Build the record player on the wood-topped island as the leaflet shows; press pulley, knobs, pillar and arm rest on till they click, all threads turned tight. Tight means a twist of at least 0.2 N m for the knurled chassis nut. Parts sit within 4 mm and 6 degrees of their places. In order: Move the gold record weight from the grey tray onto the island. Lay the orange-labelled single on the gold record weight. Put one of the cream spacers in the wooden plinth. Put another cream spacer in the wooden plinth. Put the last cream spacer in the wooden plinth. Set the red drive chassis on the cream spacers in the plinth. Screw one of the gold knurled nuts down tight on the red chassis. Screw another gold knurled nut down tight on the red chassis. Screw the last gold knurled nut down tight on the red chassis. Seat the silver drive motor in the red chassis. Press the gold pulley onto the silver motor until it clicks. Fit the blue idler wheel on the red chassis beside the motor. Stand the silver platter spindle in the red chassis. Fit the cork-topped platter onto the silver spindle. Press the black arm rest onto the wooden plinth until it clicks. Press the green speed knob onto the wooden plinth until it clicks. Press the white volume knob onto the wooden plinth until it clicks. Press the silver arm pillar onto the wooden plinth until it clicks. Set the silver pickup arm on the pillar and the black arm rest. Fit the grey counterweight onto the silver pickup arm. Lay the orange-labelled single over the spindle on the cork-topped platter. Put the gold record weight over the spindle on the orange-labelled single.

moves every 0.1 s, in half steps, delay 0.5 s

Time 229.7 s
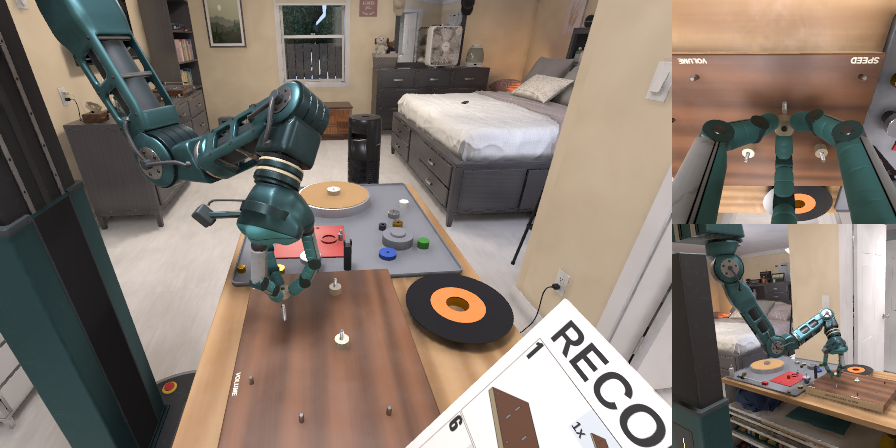C528 R480580351500600500543500590014t500485652i514508652m487507652e431544393

R497512499i489491494m511491493
R500512500i489491493m511491493
R500512500i489490493m511491493
R500512500i489490493m511491493
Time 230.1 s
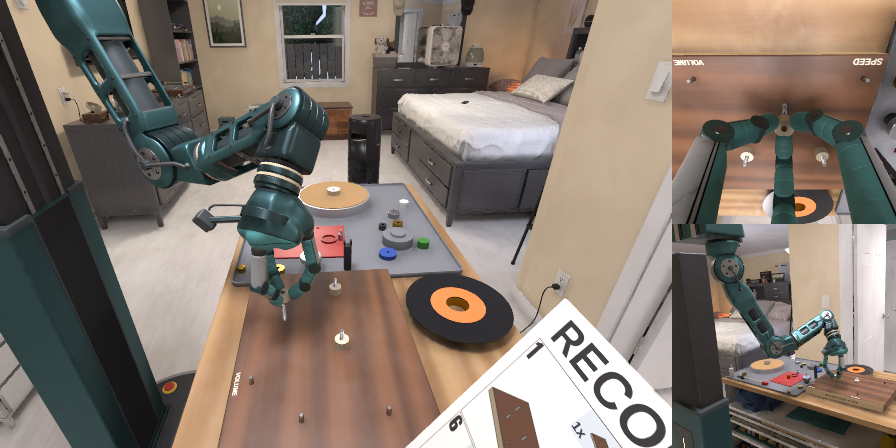C528 R480582351500600500543500590014t500485652i514508652m487507652e430544394

R498512501i489490493m511491493
R498512501i489490493m511491493
R500512500i489490493m511491493
R500512500i489490493m511491493
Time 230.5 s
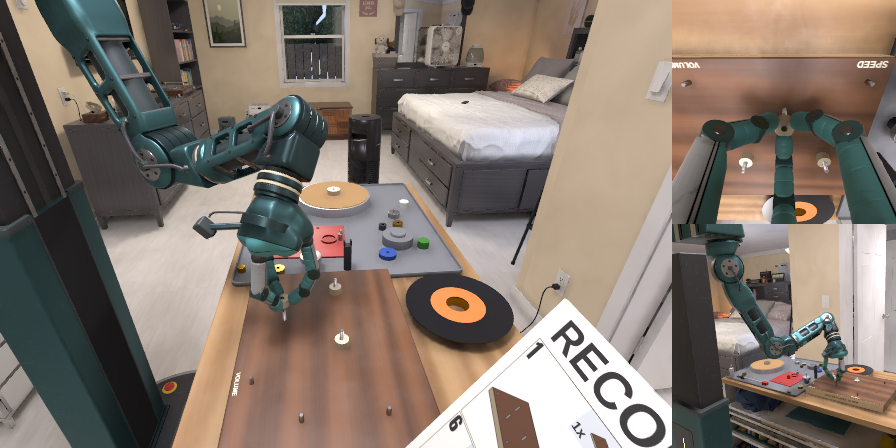C528 R479585351500600500543500590014t500485652i514508652m487507652e429545394

R500512500i489490493m511491493
R500512500i489490493m511491493
R500512500i489490493m511491493
R500512500i489490493m511491493
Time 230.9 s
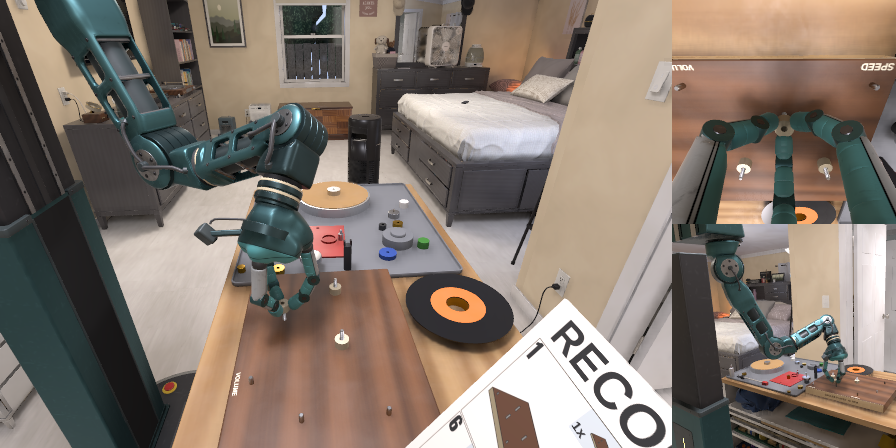C528 R479587351500600500543500590014t500485652i514508652m487507652e428545394

R500512500i489490493m511491493
R500510500i489490493m511491493
R500506500i489490493m511491493
Ri489490493m511491493
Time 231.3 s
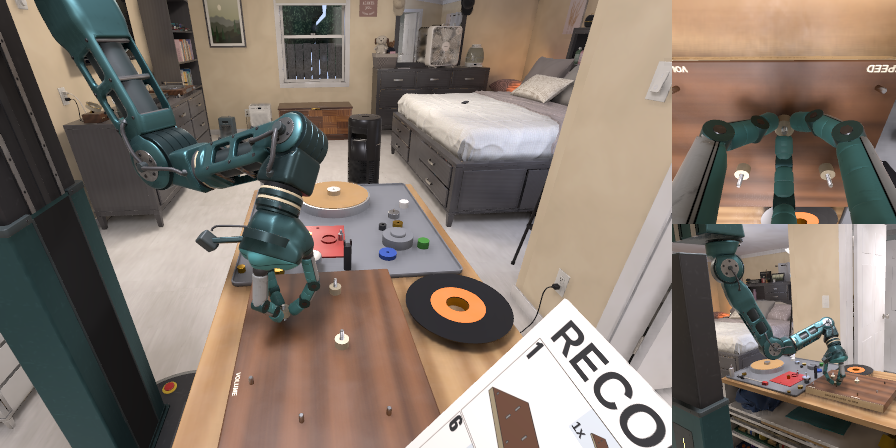C528 R479589351500600500543500590014t500485652i514508652m487507652e428545394

R501502502i489490493m511491493
Ri489490493m511491493
Rt500508496i492492495m508493495
Rt500503499i497497499m503498499
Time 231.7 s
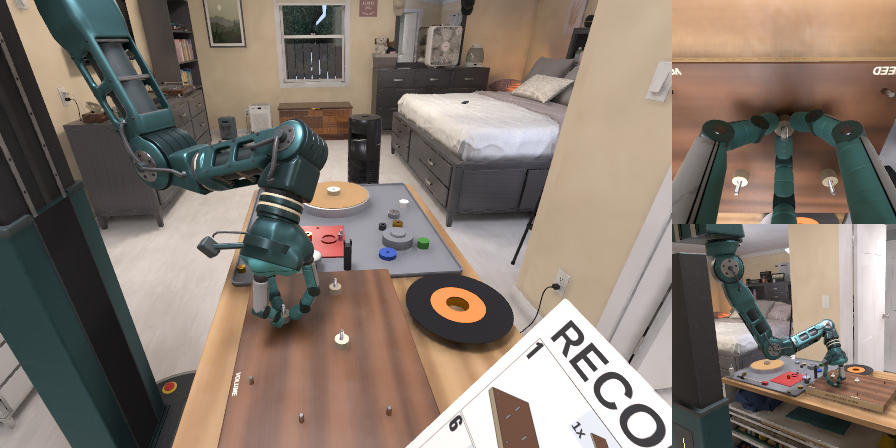C528 R479592351500600500543500590014t500485652i514508652m487507652e428545394

R500502500500502500500t500499500i501500500m499500500
R500502500500500500500t500499500i501501500m499501500
R500496500t500498500i502501500m499501500
R500472500t500498500i502501500m498501500
R501446504500498500500t500495500i504502500m496503500
R501442519500492500500
R502454539500484500500
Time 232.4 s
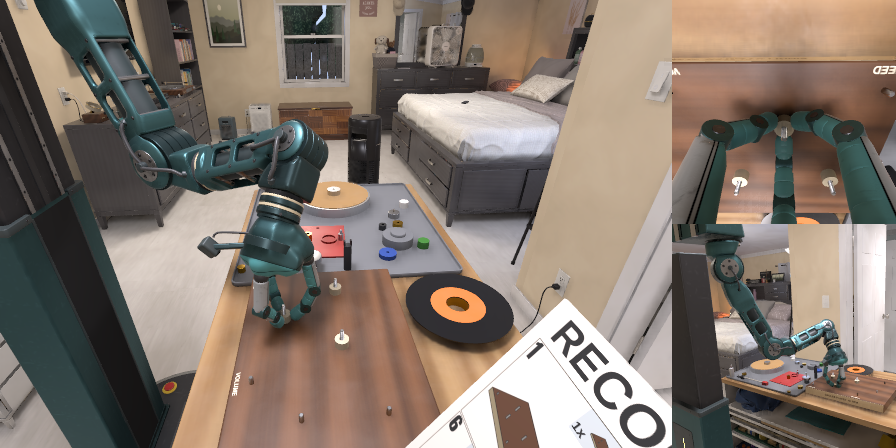C528 R479592351500600500544500590017t500484652i515508652m486508652e428545395

R503474573501470502500m498501500
R503490602501458502500t500499500
R503500623500450500500
R504504632500446500500
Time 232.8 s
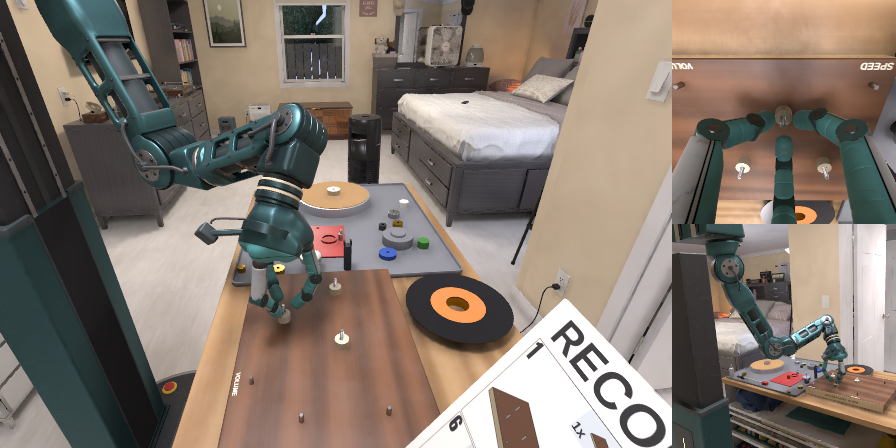C528 R479585352501600500542500591024t500480652i518510652m483510652e428545394

R505508636501442502500
R505512636503442501500
R505518636503444501500
R505524634502446499500
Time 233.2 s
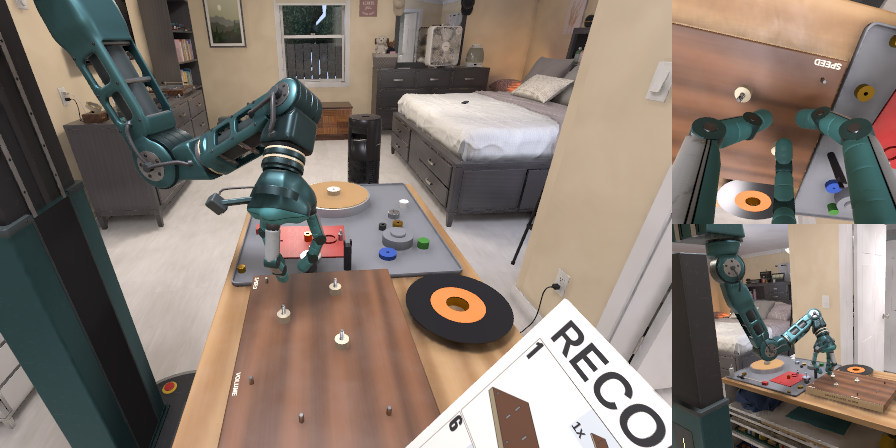C528 R480580368500600500520500598028t500478652i519511652m481511652e426547400

R505530622502450499500
R504534606503456501500
R505536579503468501500
R505534550502480499500
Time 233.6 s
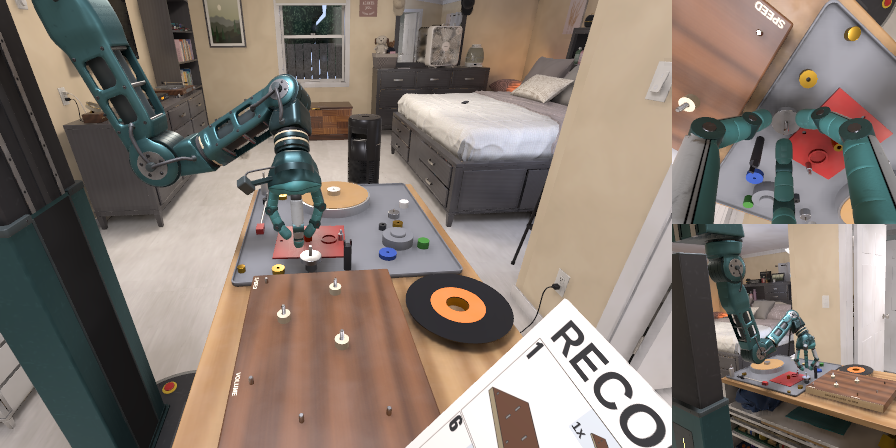C528 R482582396500600499480501598029t500477652i519511652m480511652e418550410

R501524523502490499500
hold
hold
hold
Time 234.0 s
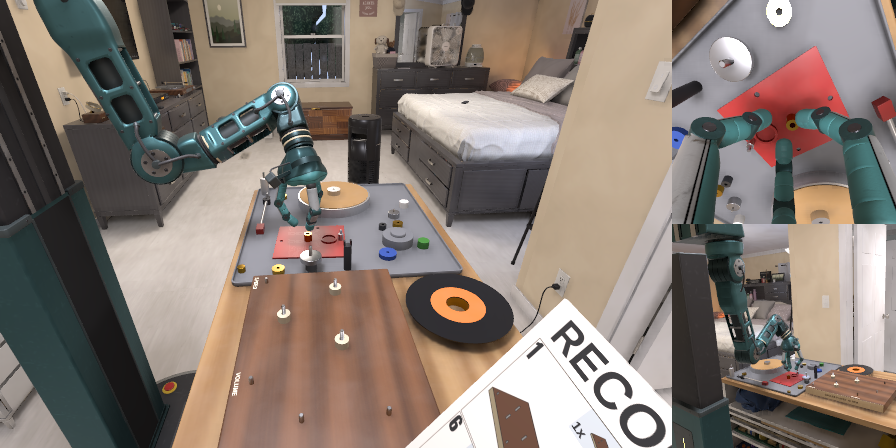C528 R483588420500600499449500586029t500477652i519511652m480511652e414551415

R502514499
R503528501t500504499i495497498m505497498
R500534500t500502500i499500500m501499500
R500530500t500503499i496498499m504498499
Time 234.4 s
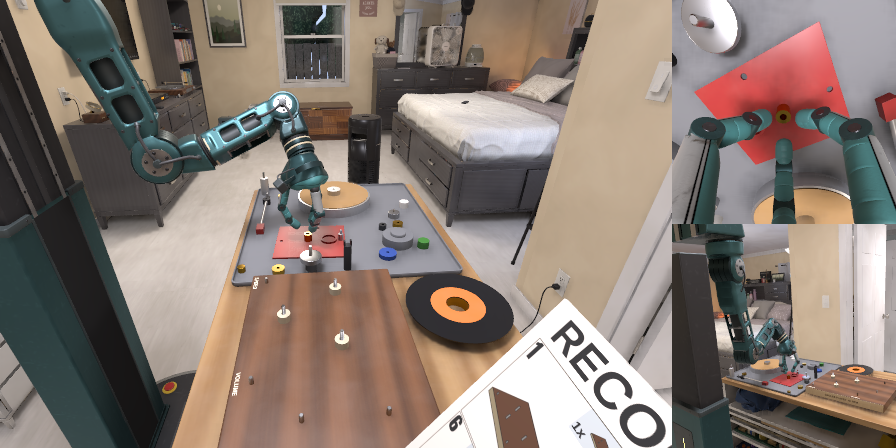C528 R483592424500600500443500582029t500477652i519511652m480511652e413551416

R500520500t500499501i502501501m499501501
R500510500
R500504500
hold
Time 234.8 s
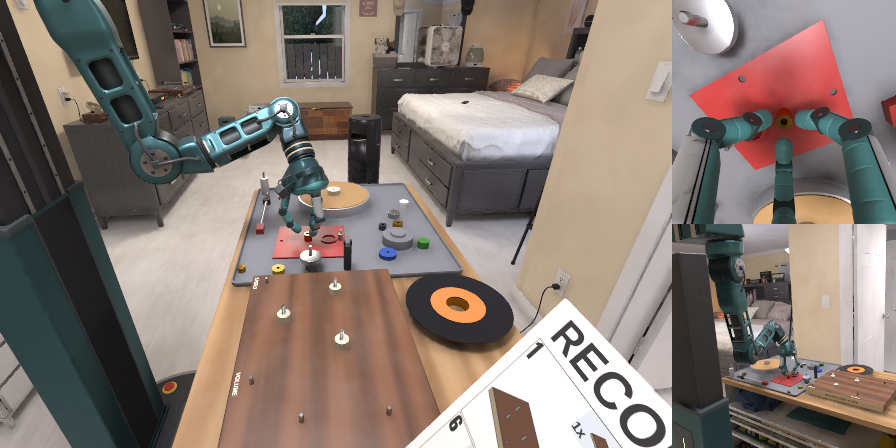C528 R483596424500600500443500582025t500479652i517510652m482510652e413551416

hold
Rt500504500i498499500m502499500
Rt500506500i496498500m504498500
Rt500506500
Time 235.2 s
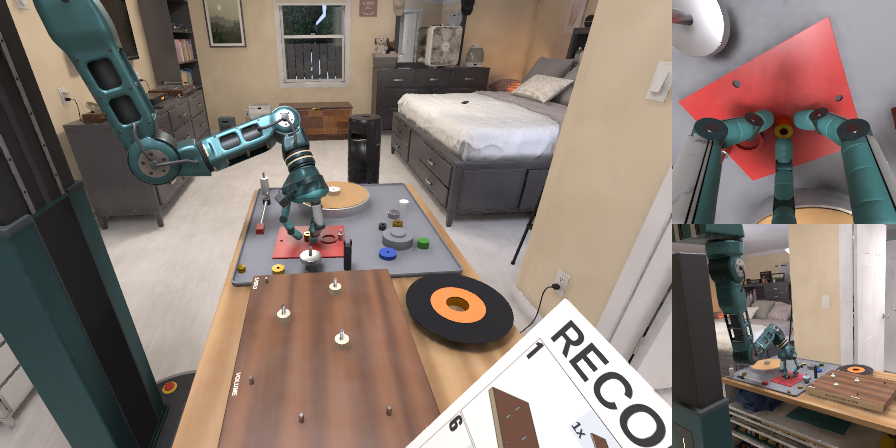C528 R483599424500600500443500582025t500479653i518510652m482510652e412551416

Rt500506500i496497500m504497500
Rt500506499i496497500m504497500
Rt500501499i496497500m504497500
Rt500506497i495497497m505497497
Rt500514493i485491491m515491491
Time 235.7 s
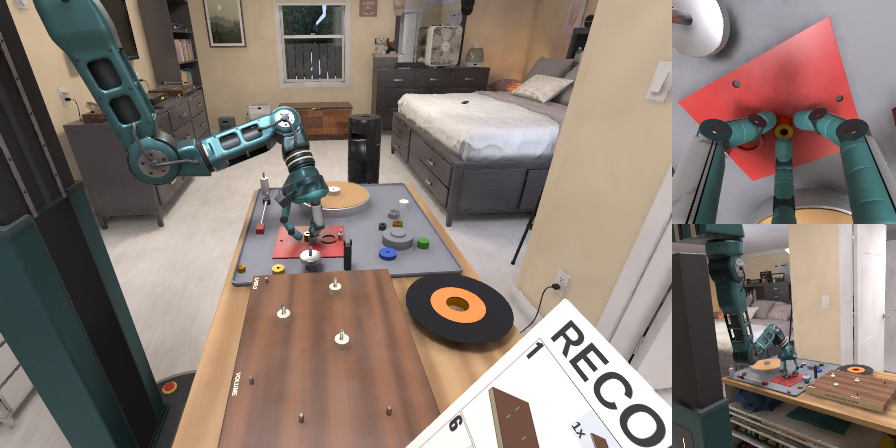C528 R483600424500600500443500582020t500483653i516509653m484509653e412551416

Rt500522488i477487483m524486483
Rt500523487i475485482m526485481
R500494500
R500472500t500521488m526485481
R502444499
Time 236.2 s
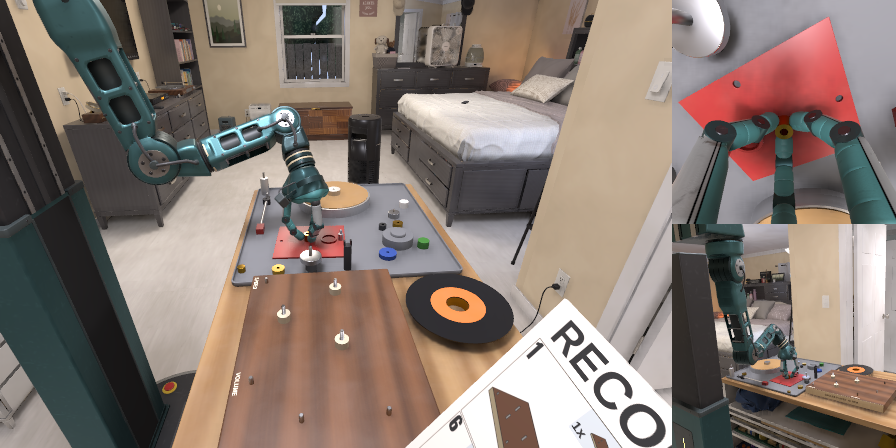C528 R483599424500600500443500582014t500485653i513508653m487508653e412551416

R502420496
R502410489
R504424471
R509444448
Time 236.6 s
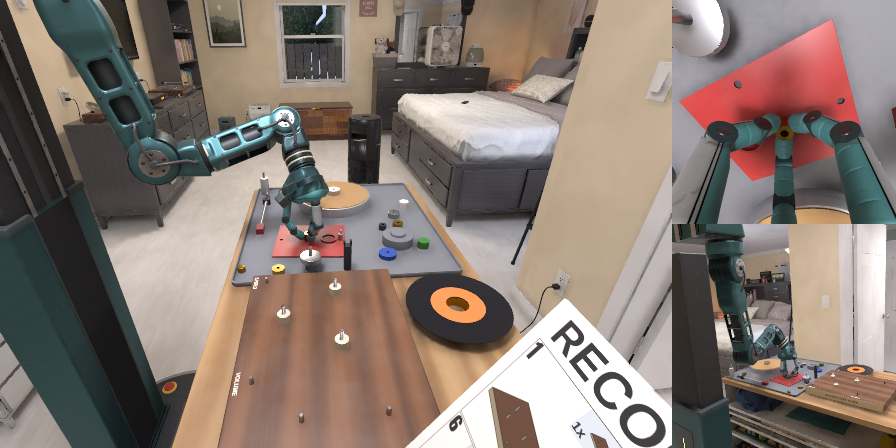C528 R483599424500600500443500582011t500488652i512507652m487507652e412551416

R514466416501498502500
R518478394
R520486378500498500500
R522488375499496498500
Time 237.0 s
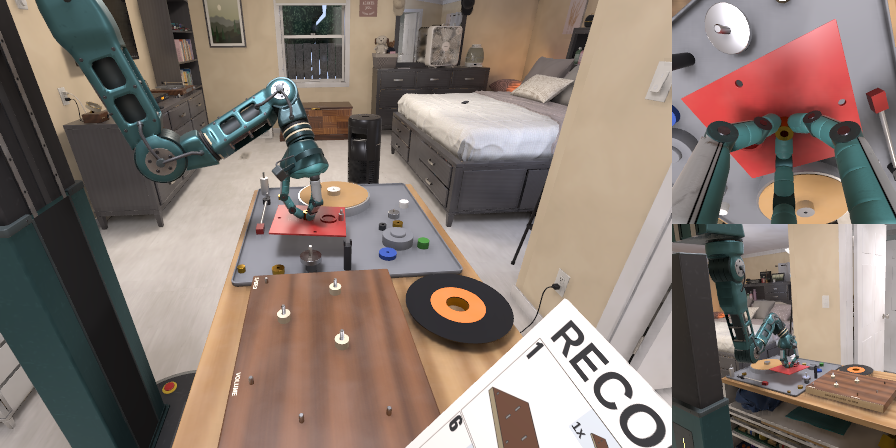C528 R484583423500600500443500582011t500488652i512507652m487507652e415551417

R523494373i476487483m527484480
R523498376
R520504376499498498500
R521506377499496498500
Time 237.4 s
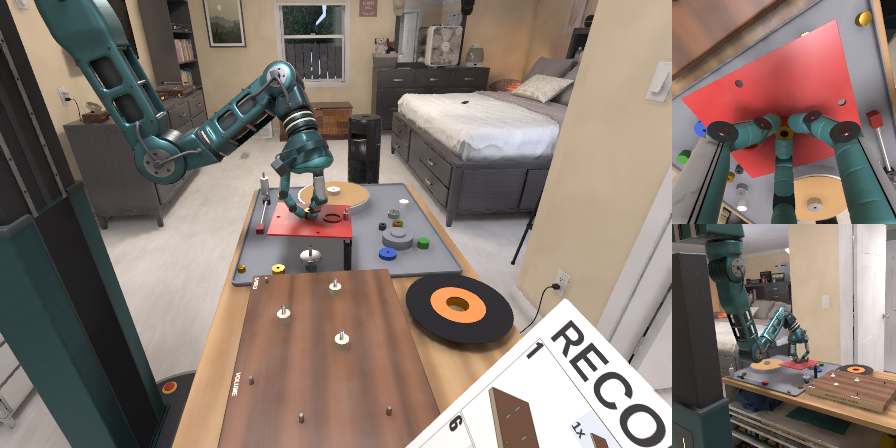C528 R486577408500600501442499582011t500488652i512507652m487507652e418550413

R519508388
R517510404497498499500
R512514432
R509518456i476488484
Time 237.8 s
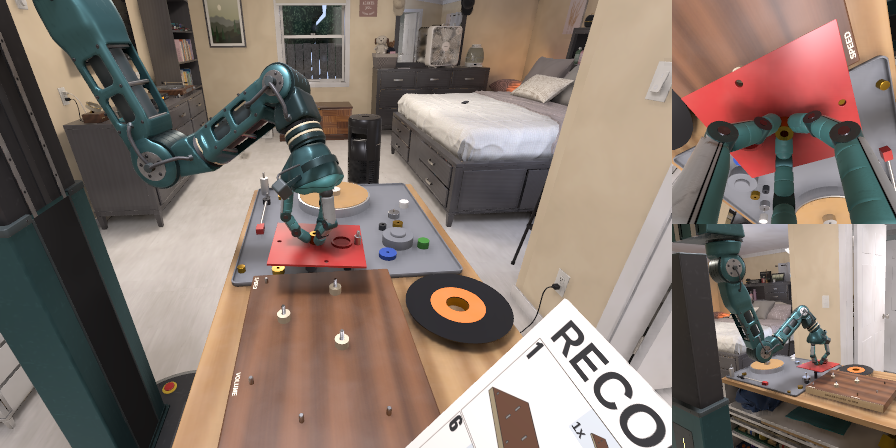C528 R490576382500600501441499581011t500488652i512507651m487507652e422549405

R504514481i476488484
R502506492i476488483
Ri476488483
Ri476488483
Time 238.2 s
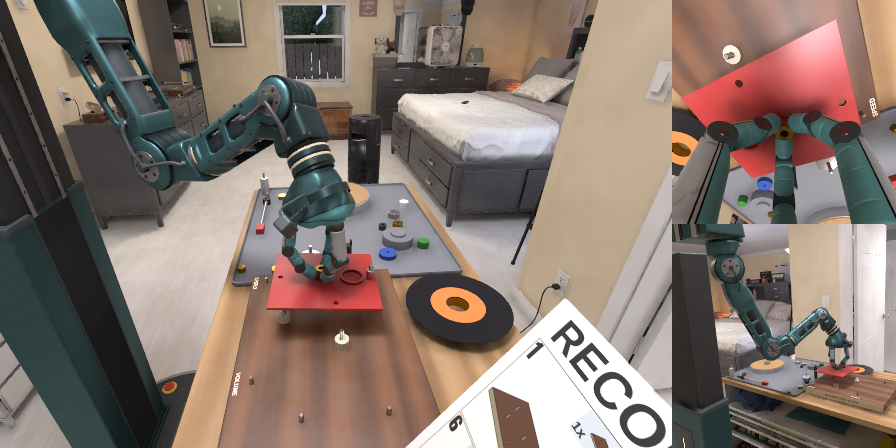C528 R493578359500600501439499580011t500488652i512507651m487507652e427546396

Ri476488484
Ri476488484
R500498500502498499500i476488484
R500502500502496496500t499520488i476488484
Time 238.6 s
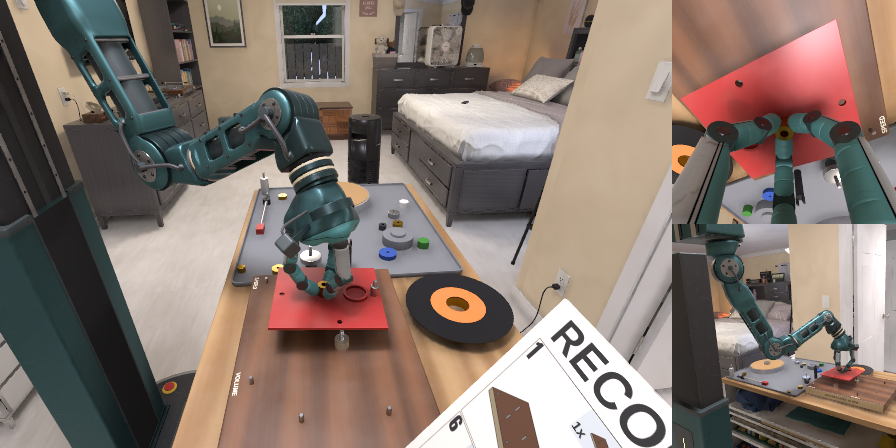C528 R495581352500600500439500579011t500488652i512507651m487507652e428545394

R499506498501496494500t499520488i476488484
R497510499502496492500t499520488i476488484
R497510499502496492500t499520488i476488484m527484479
R497510499t499520488i476489484m527484479
R500510500t499520488i476489484m527484479
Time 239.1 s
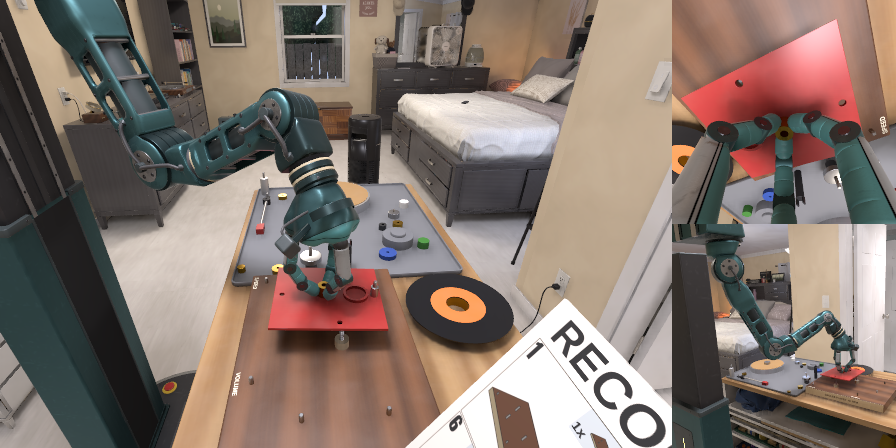C528 R495581352500600500439500579011t500488652i512507651m487507652e428545394

R500512500t499520488i476489484
R500512500t499520488i476489484m527484479
R498510501t499520488i476489484m527484479
R498508501t499520488i476489484m527484479
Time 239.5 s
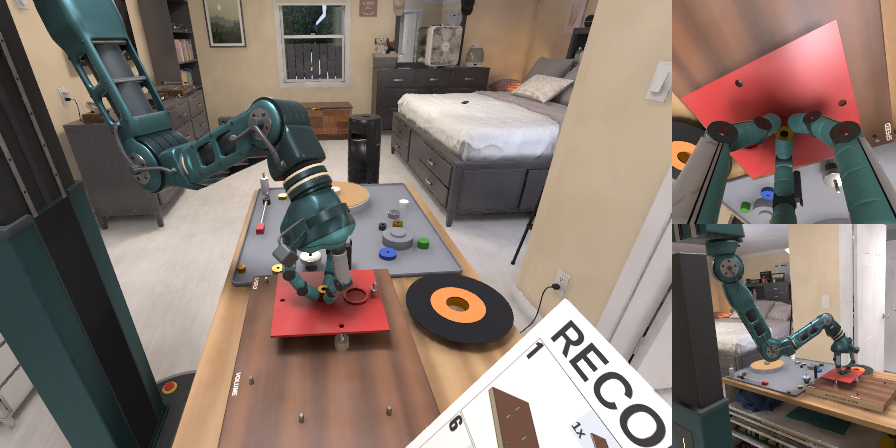C528 R495583352505600502437502577011t500488652i512507651m487507652e425546394

R498510501t499520488i476489484m527484479
R500508500t499520488i476489484m527483479
Rt499520488i476489484m527483479
Rt499520488i476489484m527483479
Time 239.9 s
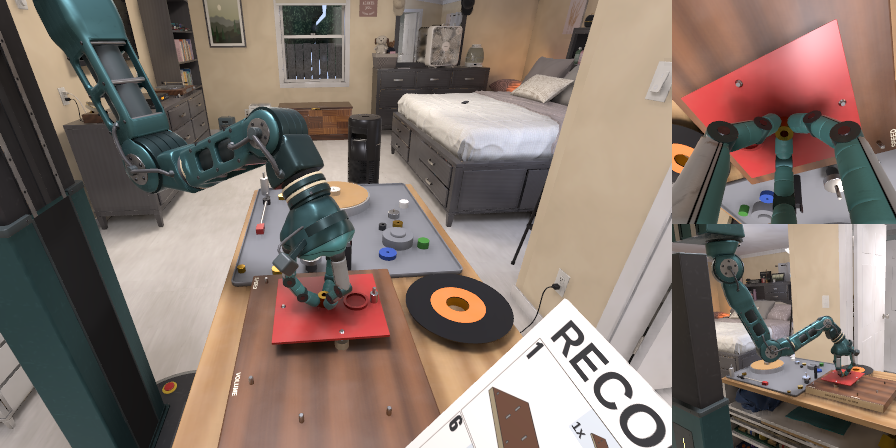C528 R495586352505600502436502577011t500488652i512507651m487507652e424547394

Rt499520488i476489484m527483479
Rt499520489i476489484m527483479
R500502500t500510495i487494493m515491491
R500502500500502500500t500500499i499500500m501500500
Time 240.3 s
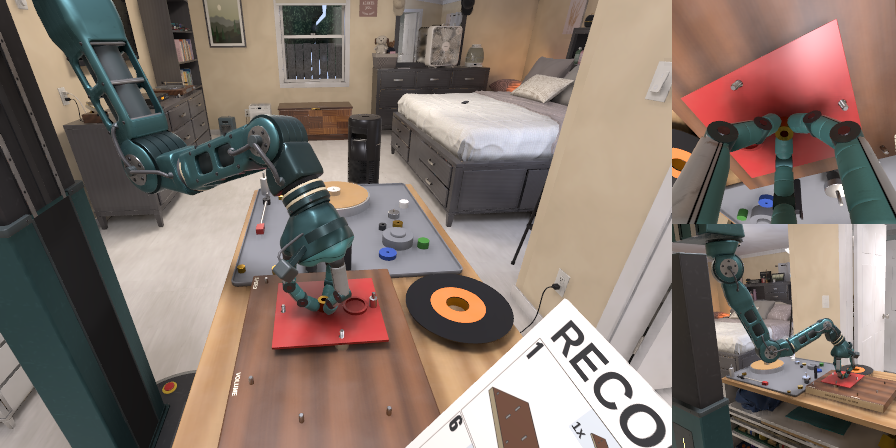C528 R494588352506600502436502577011t500488652i512507651m487507652e423547395

Rt500499500i501500500m499500500
R500502500500500500500t500499500i501501500m499501500
R500488500500498500500t500499500i501501500m499501500
R499462503t500498500i502501500m498501500
R496446508t500490499i507504500m493504499
R490448517i508505500
R480468535501500504500t500492500m495503500
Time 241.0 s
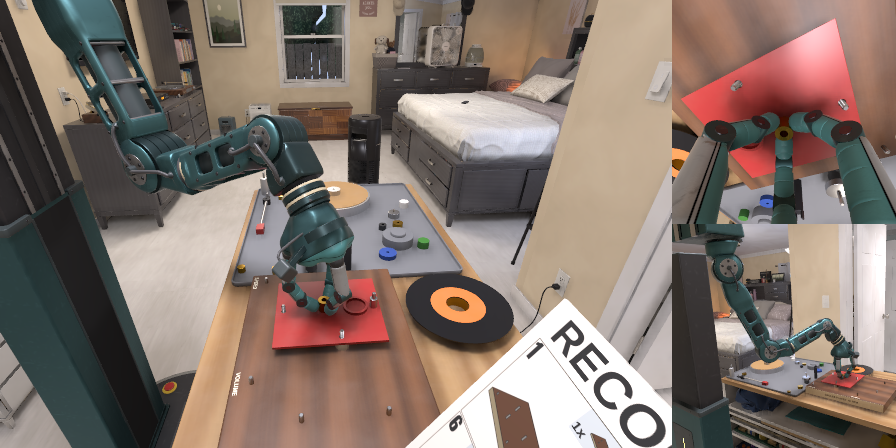C528 R494588352506600501437502578015t500486653i513508652m485508653e424547395

R467490556499498506500
R454510579498498508500
R445522597498500508500
R440530605499500506500
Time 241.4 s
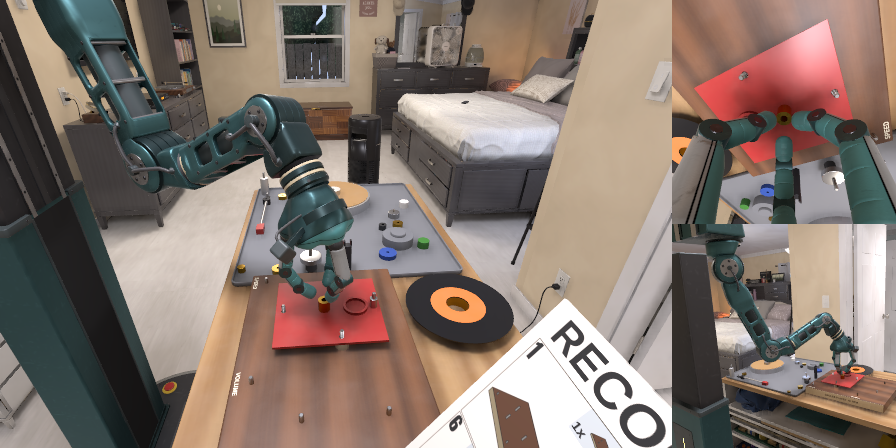C528 R494580353506600501436503577025t500480652i517510652m482511652e424547394

R438536604
R442540597501498502500
R450542584
R465542562
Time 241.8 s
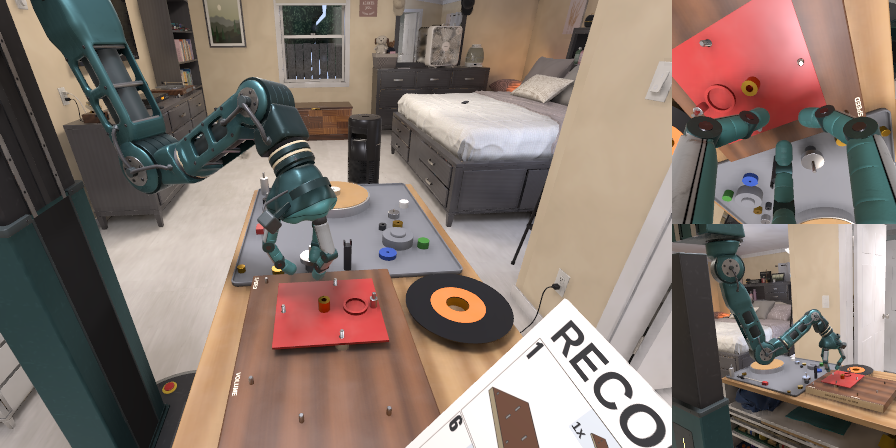C528 R487579366502600500436501577035t500475652i522513652m478513653e420549399

R476542540
R487532521
R494516509
hold
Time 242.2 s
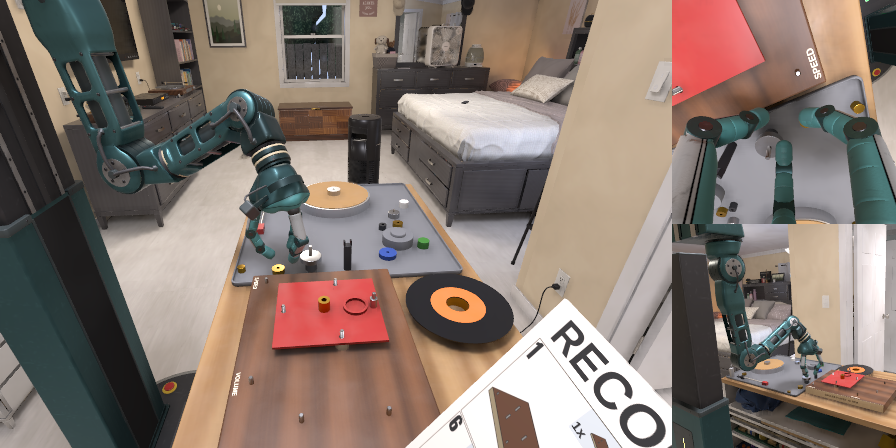C528 R475586387500600499435501576035t500474652i522513652m478513653e404553408

hold
hold
R502514499
R500528500
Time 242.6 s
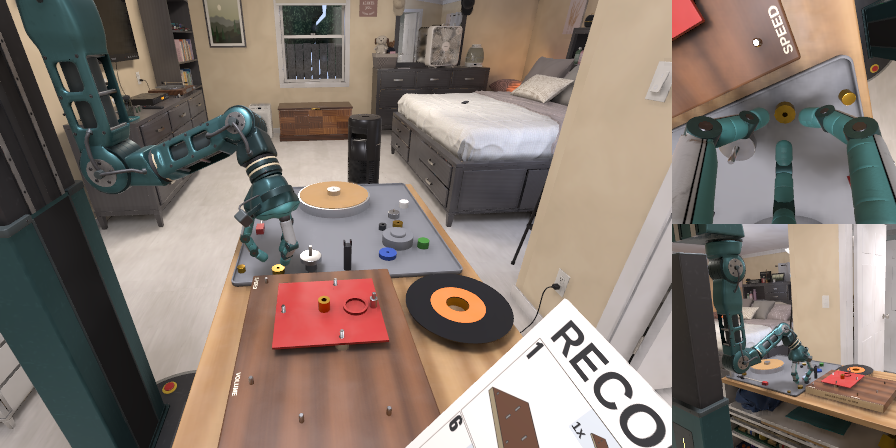C528 R470594394500600500435500576035t500474652i522513652m478513653e395553409

R498534501
R500528500
R500520500
R500512500
hold
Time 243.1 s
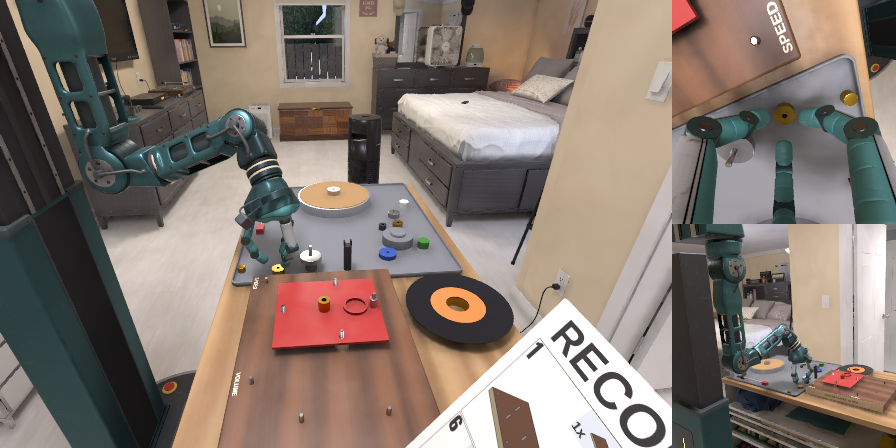C528 R470596394500600500435500576035t500474652i522513652m478513653e395553409

hold
hold
Rt500505500i496498500m505497500
hold
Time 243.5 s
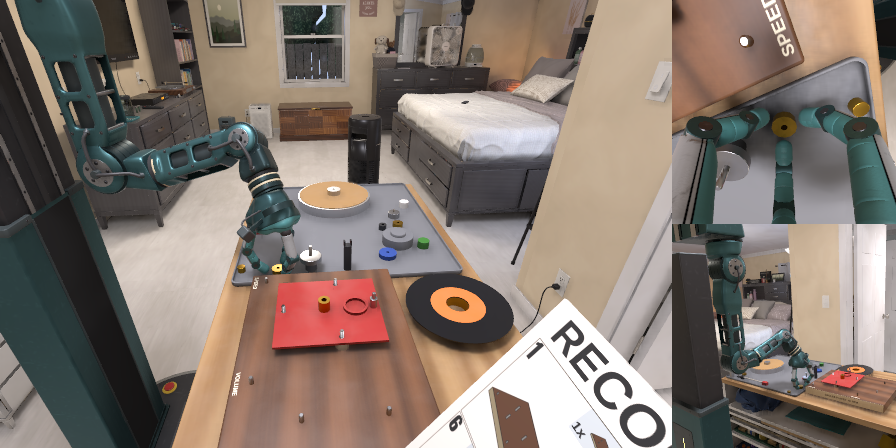C528 R470601394500600500435500576035t500474652i522513652m478513653e394553409

Rt500505500m505497500
Rt500505500i496498500m505497500
Rt500505500i496498500m505497500
Rt500500499m503499500
Rt500503498i497498498m505497497
Rt500507497i492495496m510494495
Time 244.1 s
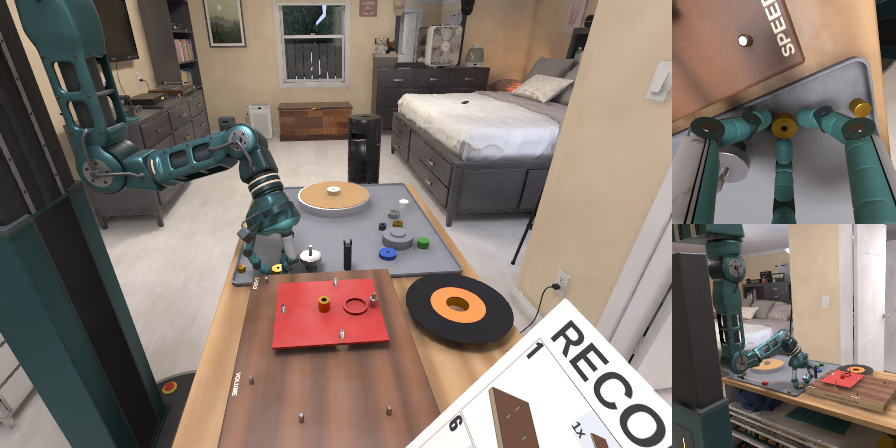C528 R470601394500600500435500576028t500478652i520512652m481511653e393553410

Rt500512495i488493493m514492492
Ri487492493m514492492
R500486500
R502462499
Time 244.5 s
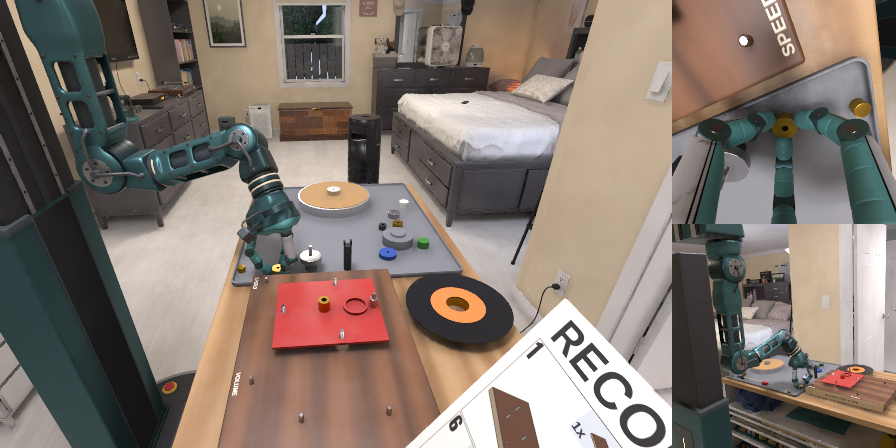C528 R470601394500600500435500576022t500481653i518510653m484509654e393553410

R509442492500498500500
R519436482500496500500
R537438465500492500500
R556446448500488500500
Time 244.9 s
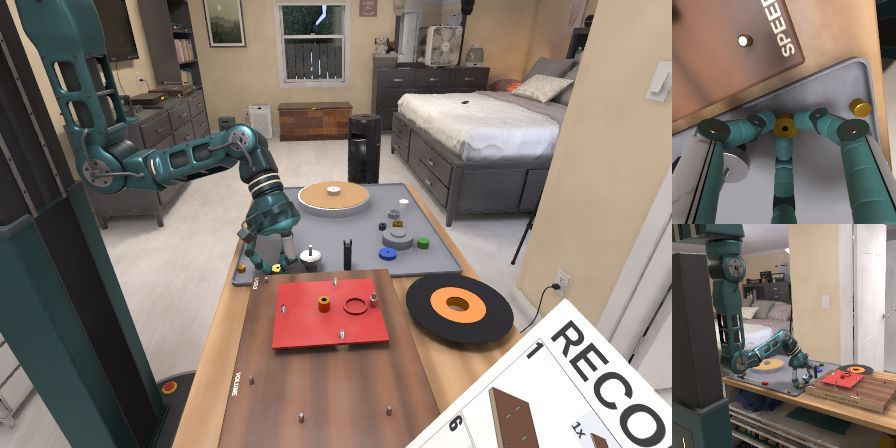C528 R470601394500600500435500576020t500482652i517510652m485508652e393553409

R574454434500486500500
R581460427500484500500
R579464428500484500500
R569470434500486500500
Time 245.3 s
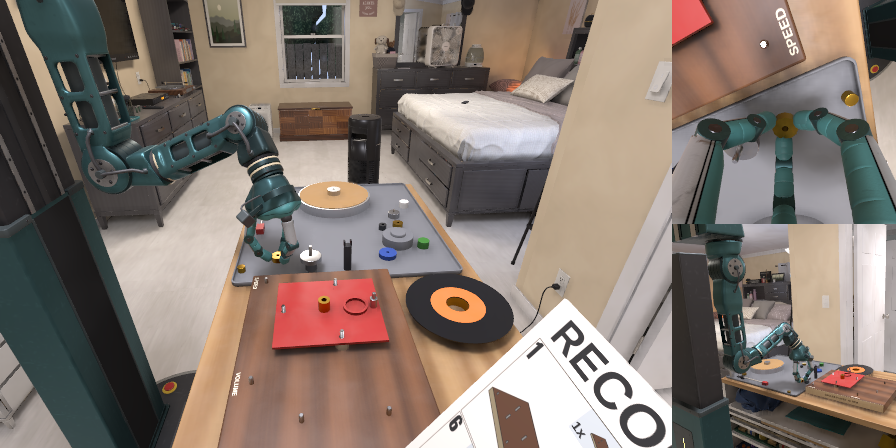C528 R472591393500600500434500575020t500482652i517510652m485508652e397553409

R556482448499488498500
R540498463499490498500
R523506477
R509504489
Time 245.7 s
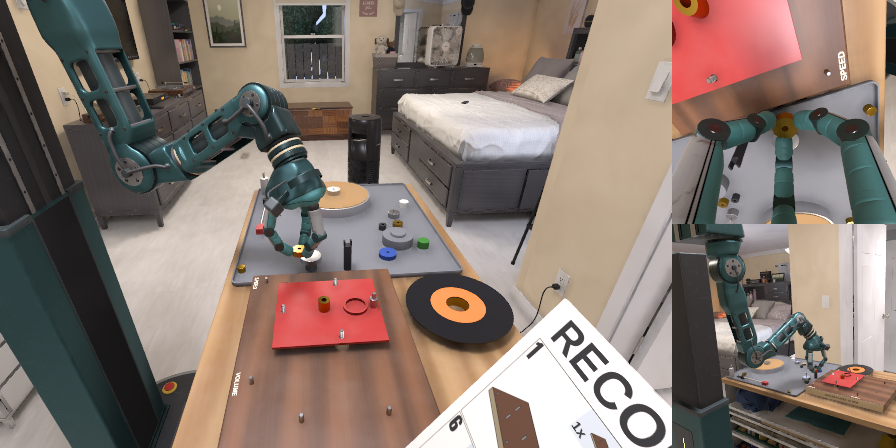C528 R483582382500600501428500570020t500482652i517510652m485508652e414551405

R505500497
hold
hold
hold
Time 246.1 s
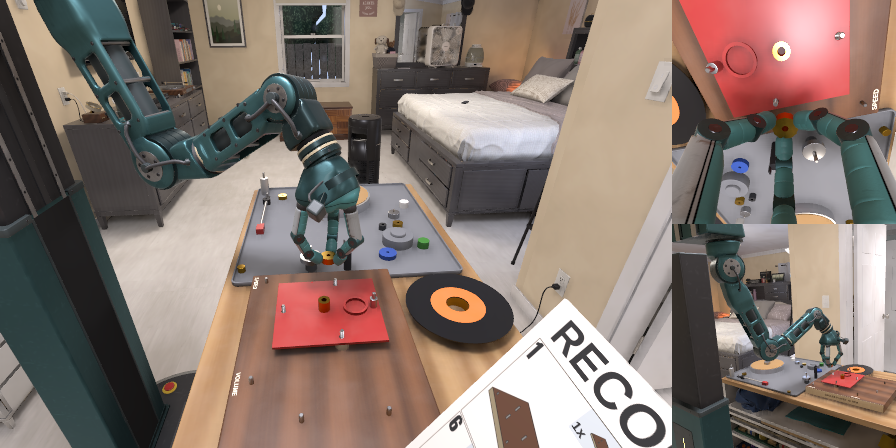C528 R497578369500600501422499562020t500482652i517510652m485508652e426547399

R500502500
R500508500
R500512500
R500512500
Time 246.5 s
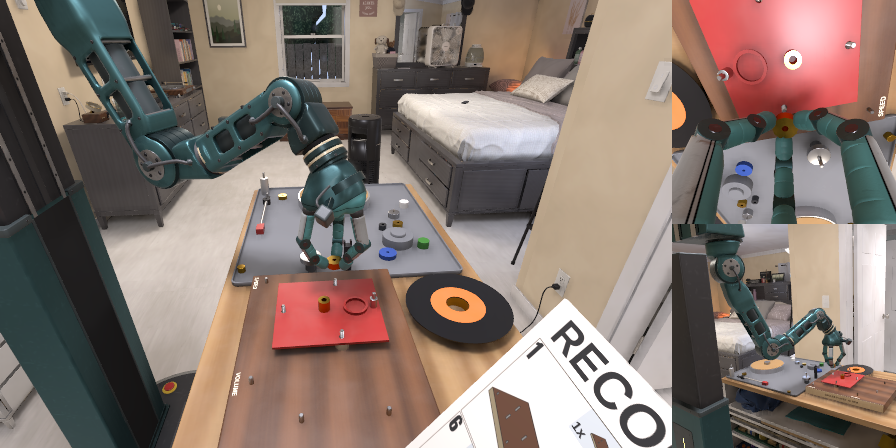C528 R499578367500600501421500561020t500482652i517510652m485508652e427546398

R500512500
R501512502
R501512502
R501510502
R500512500
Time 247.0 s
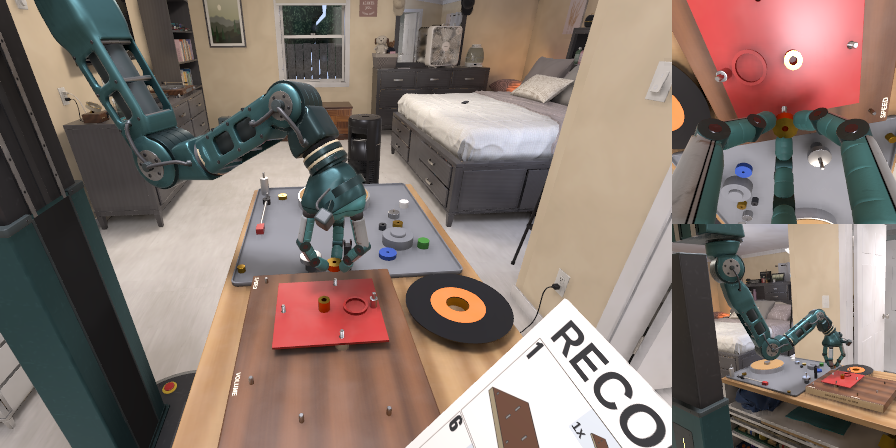C528 R499580367500600501421500561020t500482652i517510652m485508652e427546398

R500512500
R500512500
R500512500
R500512500
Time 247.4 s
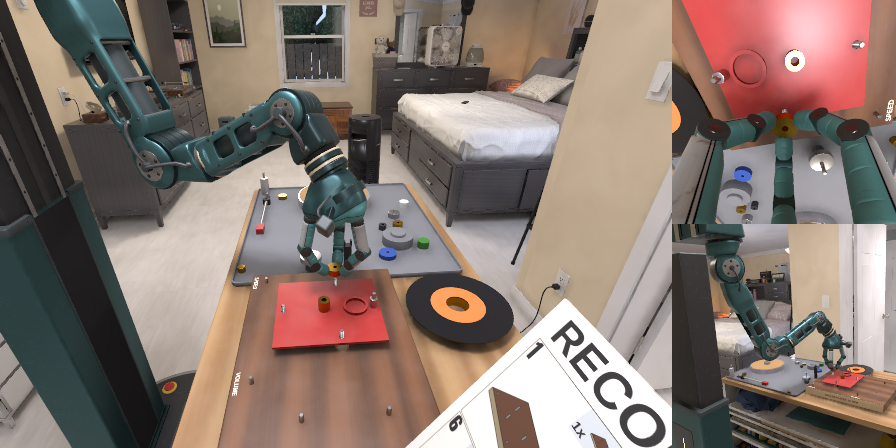C528 R499582367500600500421500561020t500482652i517510652m485508652e426547399

R500512500
R500510500
R500506500
Ri487491493
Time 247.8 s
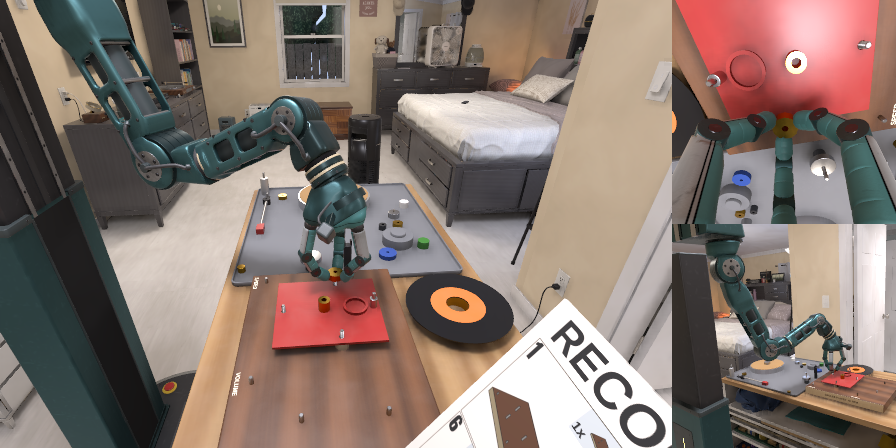C528 R499585367500600500421500561020t500482652i517510652m485508652e426547399

hold
hold
Rt500505498i493495497m507496497
R500502500500502500500t500499500i499500500m501500500
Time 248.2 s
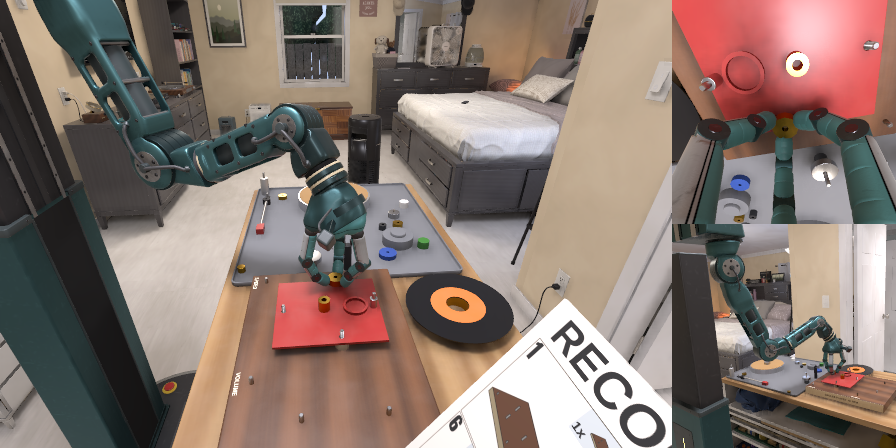C528 R499587367500600501421500561020t500482652i517510652m485508652e425547399

R502502499500500500500i501500500m499500500
R503502501t500498500i501501500m499501500
R507502503t500498500i502501500m498501500
R512502507t500498500
R514502524i501501500
R510502539i499500499
